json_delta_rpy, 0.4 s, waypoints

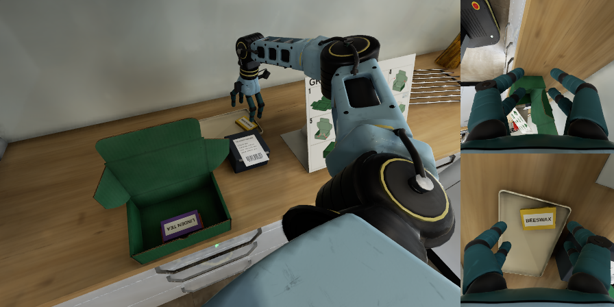R 512 -527 87, 0 0 -100, -99 14 0, 91, tips 19 -54 131, 19 54 131, -19 54 131, -19 -54 131. L 419 217 170, 21 -49 -84, 97 -2 25, 39, tips 18 28 131, 19 -27 131, -19 -27 131, -19 27 131. Base. Head -44 50. Camera 108 -54 568, 46 -45 -77, -69 -72 0

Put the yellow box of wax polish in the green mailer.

{"right": {"position": {"x": 0.5, "y": -1.9, "z": -68.8}, "rotation": {"roll": 0.0, "pitch": 0.0, "yaw": 0.5}, "thumb": {"thumb_x": 0.0, "thumb_y": 0.6, "thumb_z": 0.2}, "index": {"index_x": 0.0, "index_y": 0.5, "index_z": -0.1}, "middle": {"middle_x": 0.0, "middle_y": 0.6, "middle_z": -0.2}, "ring": {"ring_x": 0.0, "ring_y": -0.5, "ring_z": -0.1}}, "left": {"position": {"x": 0.6, "y": -0.3, "z": -0.3}, "rotation": {"roll": -0.1, "pitch": 0.0, "yaw": 0.0}, "thumb": {"thumb_x": 0.0, "thumb_y": -0.7, "thumb_z": -0.8}, "index": {"index_x": 0.0, "index_y": -0.3, "index_z": 0.1}, "middle": {"middle_x": 0.0, "middle_y": 0.5, "middle_z": 0.3}, "ring": {"ring_x": 0.0, "ring_y": 0.4, "ring_z": 0.1}}, "head": {"pan": 0.1, "tilt": 0.0}}
